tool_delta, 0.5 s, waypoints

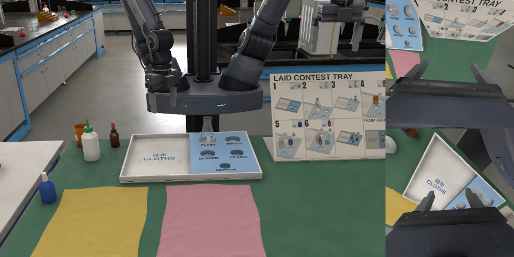R -108 433 1168, 0 100 0, 71 0 71, 78. L 407 216 1048, 0 100 0, 100 0 2, 110. Base. Camera 1404, -1 41 91, 100 2 0

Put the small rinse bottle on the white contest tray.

R571396490500500528500 L500500500500500500500 B500500500
